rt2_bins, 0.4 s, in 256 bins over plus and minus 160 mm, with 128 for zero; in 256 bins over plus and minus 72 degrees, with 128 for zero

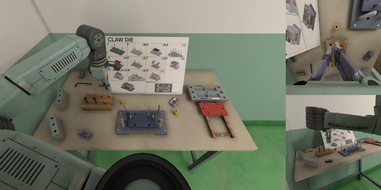R 656 175 109, 1 0 -100, -100 0 -1, 4. Base. Head 0 49. Camera 234 0 545, 66 0 -76, 0 -100 0

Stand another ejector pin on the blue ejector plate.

0 88 74 142 128 128 128 255 128 128 128 128 128
